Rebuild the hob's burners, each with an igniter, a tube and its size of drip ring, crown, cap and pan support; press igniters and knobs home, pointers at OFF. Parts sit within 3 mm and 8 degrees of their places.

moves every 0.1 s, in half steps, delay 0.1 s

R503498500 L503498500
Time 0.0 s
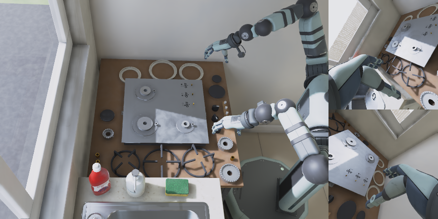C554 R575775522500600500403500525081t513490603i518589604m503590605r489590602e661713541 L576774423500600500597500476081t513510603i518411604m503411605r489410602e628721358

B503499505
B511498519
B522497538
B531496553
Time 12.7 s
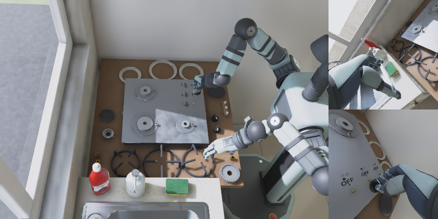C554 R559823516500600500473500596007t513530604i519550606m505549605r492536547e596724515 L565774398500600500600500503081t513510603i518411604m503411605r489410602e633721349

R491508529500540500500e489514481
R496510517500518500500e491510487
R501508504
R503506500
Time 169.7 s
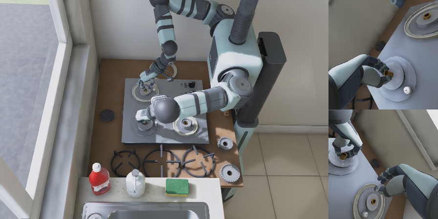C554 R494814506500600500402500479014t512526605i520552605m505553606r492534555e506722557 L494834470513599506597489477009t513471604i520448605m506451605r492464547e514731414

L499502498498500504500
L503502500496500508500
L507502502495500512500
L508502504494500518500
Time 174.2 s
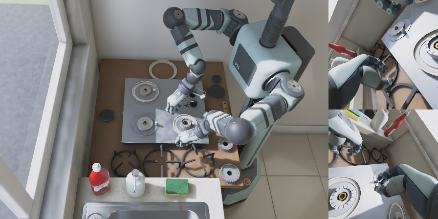C554 R528813473500600500415500447014t512526605i520552605m505553606r492534555e521722524 L540830439496600498599505511025t513479604i520442605m505441605r492466555e575731396

hold
Rt500499500i500501500
Rt500496500i500504500m500504500
Rt500492500i500508500m500507500
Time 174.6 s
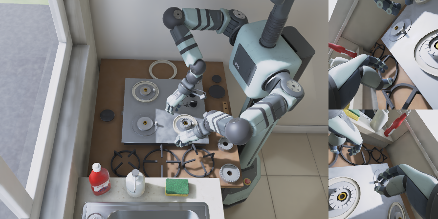C554 R527814473500600500415500447015t512526605i520552605m505553606r492534555e521722525 L540830439496600498599504511025t513479604i520442605m505441605r492466555e575731396

Rt500490500i500510500m500510500
Rt500488500i500512500m500511500
Rt500488500i500512500m500512500
Rt500488500i500512500m500512500
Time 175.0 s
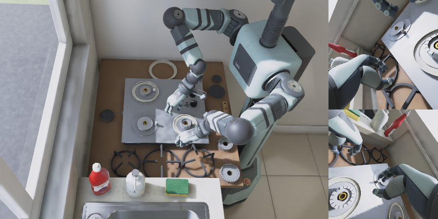C554 R527814473500600500415500447034t512516605i520563605m505563606r492534555e521722525 L540830439496600498599504511025t513479604i520442605m505441605r492466555e575731396

Rt500488500i500511500m500512500
Rt500488500i500511500m500511500
Rt500488500i500511500m500511500
Rt500488499i499509500m500511500
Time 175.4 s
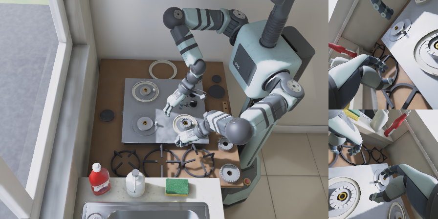C554 R527814473500600500415500447062t512502605i520577606m505577606r492534555e521722525 L540830439496600498599504511025t513479604i520442605m505441605r492466555e575731396

R512500498500496500500t500498500i500502500m500502500 L497494497
R533506493500488500500t501498500i500502500m500502500 L486484483
R561512482500476500500t501497499i500503499m500503499 L470472468502500499500
R589518472498456501500 L456458448502500496500t499501501
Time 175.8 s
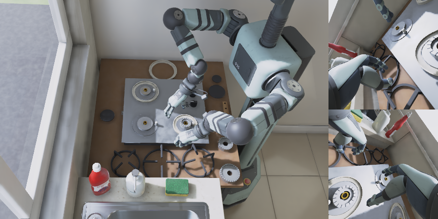C554 R530814472500600500417500444078t512494605i520584606m505584606r492534555e522722523 L538828437496600498599504511025t513479604i520442605m505441605r492466555e576729395

R611524466500438500500t500498499 L447450438502500496500
R618526466500424500500e490554498 L444450440502500496500
R618524466498416501500e485564513 L449456446
R613522467497412500500e486562517 L462464461500500497500
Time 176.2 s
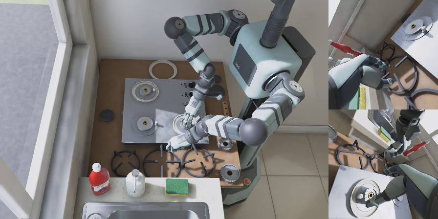C554 R552819465500600501448501415081t513491604i520586605m505588605r492534555e522729517 L528819425499600500599501511026t512480605i520442605m505441605r492466555e584721390

R613522467499412498500e493558501 L476478478
R619524464497412500500 L489488491
R615532465497418500500
R599550468499428498500
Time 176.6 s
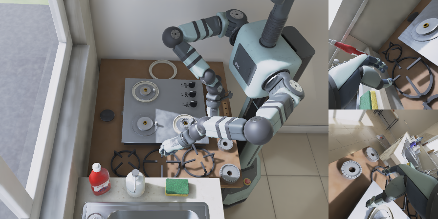C554 R576825458500600500510500400081t513491603i520586605m505588605r492534555e522741514 L522814419500600500599500511026t512480605i520442605m505441605r492466555e587718389

R579564475499442498500
R542562488497464500500e519554479
R517550499497480500500e510544497
R503530503500492500500e503524503
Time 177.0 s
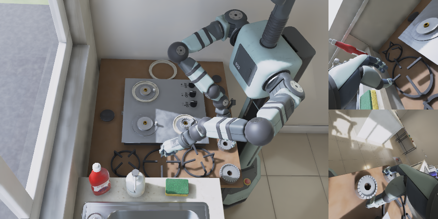C554 R592837452500600500550500413081t513491603i520586605m505588605r492534555e528752505 L522814418500600500599500511026t512480605i520442605m505441605r492466555e587718389

R500514503
R501508502
hold
hold
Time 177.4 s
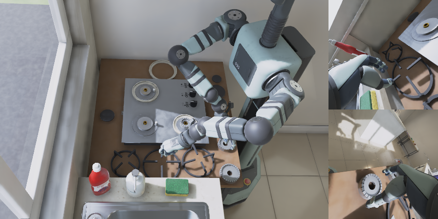C554 R593842452500600500553500415081t513491603i520586605m505588605r492534555e529756505 L522814419500600500599500511026t512480605i520442605m505441605r492466555e587718389

R500500503
hold
hold
hold
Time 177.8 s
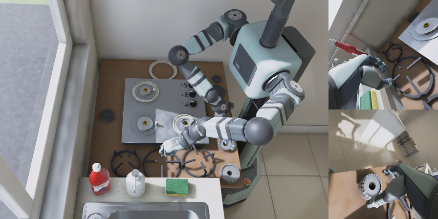C554 R593842452500600500553500415081t513491603i520587605m505588605r492534555e529756505 L522814418500600500599500511026t512480605i520442605m505441605r492466555e587718389

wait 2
R503514503
R503530503
R503536503
R503532503
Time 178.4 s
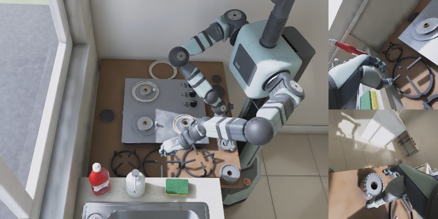C554 R593846453500600500553500415081t513491603i520587605m505588605r492534555e529759505 L522814418500600500599500511026t512480605i520442605m505441605r492466555e587718389

R501518502
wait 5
R500498503
hold
hold
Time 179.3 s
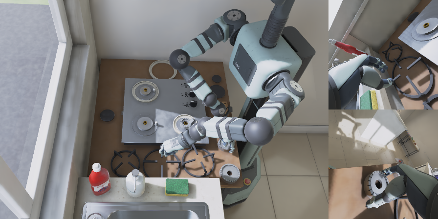C554 R593850453500600500553500415081t513491603i520587605m505588605r492534555e530762505 L522814418500600500599500511026t512480605i520442605m505441605r492466555e587718389

hold
Rt500506501i500499500m500498500
Rt500509501i500496500m500494500
Rt500509501i500497500
Rt500507500i500500499m500494500
Rt500501500i500506498m500494500
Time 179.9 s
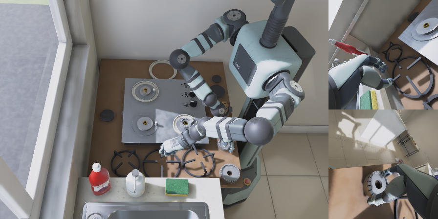C554 R593850453500600500553500415072t513498604i520581607m505584605r492534555e530762505 L522814418500600500599500511026t512480605i520442605m505441605r492466555e587718389

Rm500494500
Rm500494500
Rt500508501i500502500m500498501
Rt500518501i500498501m500496501r500500498
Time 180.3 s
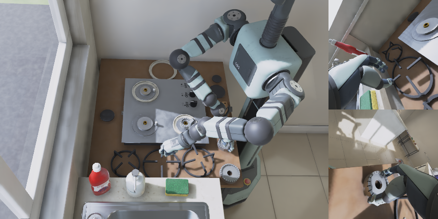C554 R593850453500600500553500415071t513498604i519583606m505579605r492534555e530762505 L522814418500600500599500511026t512480605i520442605m505441605r492466555e587718389

Rt501526500i500493502m500492500
Rt501524499i500491502m500488499r500500497
Rm500486498
Rt500521498r500500498
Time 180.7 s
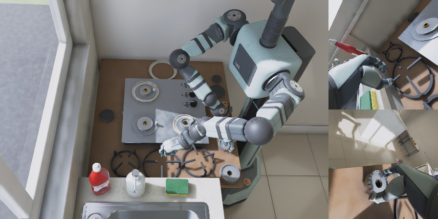C554 R593850453500600500553500415066t513503605i520583606m505580605r492534553e530762505 L522814418500600500599500511026t512480605i520442605m505441605r492466555e587718389

Rr500500498
Rr500500498
R500498503
R500488503r500500498
R501476502
R501456502
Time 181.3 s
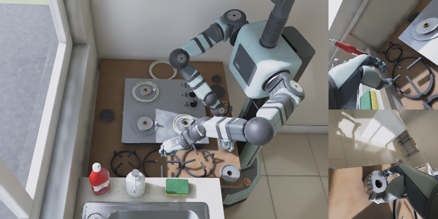C554 R593848453500600500553500415066t513503605i520582606m505580605r492534550e530761505 L522814418500600500599500511026t512480605i520442605m505441605r492466555e587718389

R500438506m501487499r500501498e484460509
R485418516e474440522
R462408530
R432432550
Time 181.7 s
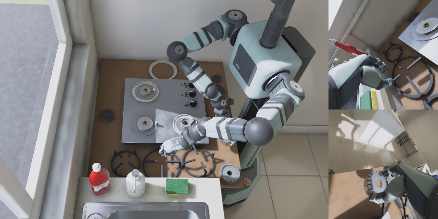C554 R590834454500600500553500415066t513503605i520582607m505580605r492534548e527752507 L522814418500600500599500511026t512480605i520442605m505441605r492466555e587718389

R407466566r500501499
R393488575
R392494576
R393496578e486478632
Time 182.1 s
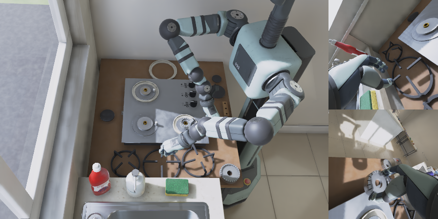C554 R570827468500600500552500415066t513503605i520582607m505580605r492535547e518739527 L522814419500600500599500511026t512480605i520442605m505441605r492466555e587718389

R394498577498500501500e499478622
R392498576e510478604
R392496574e516476589
R393498575e518480577
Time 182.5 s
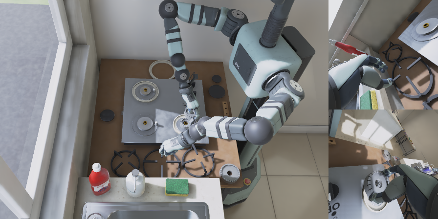C554 R547826484500600499552499415066t513503605i520582607m505580605r492536547e517734553 L522814419500600500599500511026t512480605i520442605m505441605r492466555e587718389

R395496574501500502500e519486563
R395496574
R393496575
R393496575
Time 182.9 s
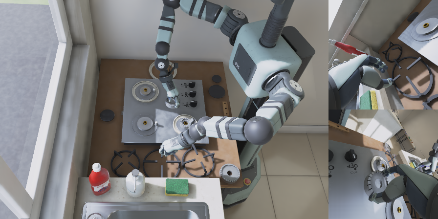C554 R524826500500600499552499415066t513503605i520582607m505580605r492536547e521730568 L522814419500600500599500511026t512480605i520442605m505441605r492466555e587718389

R393496575
R398496571
R405498568
R426504552
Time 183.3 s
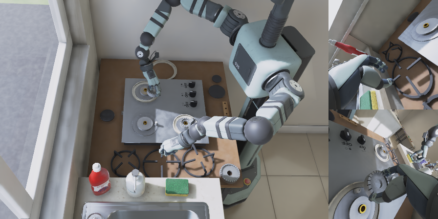C554 R501825516500600499552499415066t513503605i520582607m505580605r492536547e523729571 L522814419500600500599500511026t512480605i520442605m505441605r492466555e587718389

R449510536t502522498i498494501r499501500
R474512519
R494510505
R503506500
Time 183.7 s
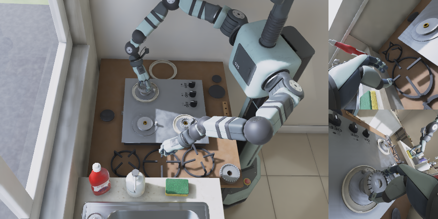C554 R491828522501600499552499415066t514503604i519582606m505580605r491536547e521732568 L522814419500600500599500511026t512480605i520442605m505441605r492466555e587718389

R504504499
Rt499521499i500493501
hold
hold
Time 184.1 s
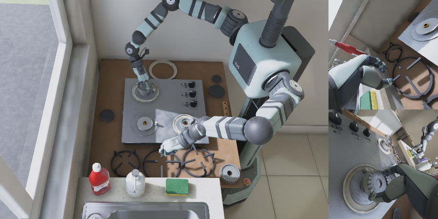C554 R491829522500600499552499415066t514503604i519582606m505580605r491536547e521733568 L522814419500600500599500511026t512480605i520442605m505441605r492466555e587718389

hold
hold
R503496497
R505496496
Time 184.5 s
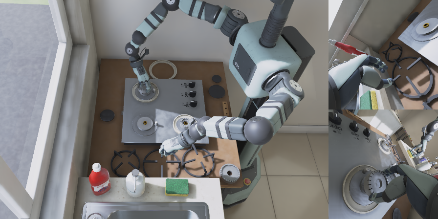C554 R491829522500600500552499415066t513503605i520581606m505580605r491536547e521733568 L522814419500600500599500511026t512480605i520442605m505441605r492466555e587718389

hold
hold
hold
R507508505500500503500
R511516507
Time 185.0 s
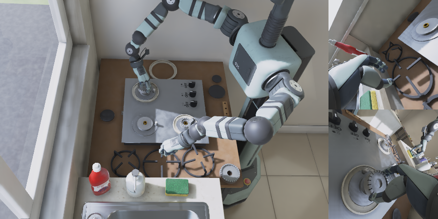C554 R491829522500600499552500415066t513503605i520581606m505580605r491536547e521733568 L522814419500600500599500511026t512480605i520442605m505441605r492466555e587718389

R511518507
R507514502
R503508500500500503500
hold
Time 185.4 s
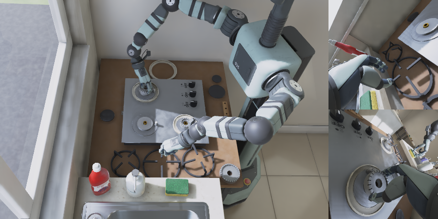C554 R493833523499600499552500415066t513503605i520581606m505580605r491536547e521734569 L522814419500600500599500511026t512480605i520442605m505441605r492466555e587718389

hold
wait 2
R503500500
R503504500
R503506500
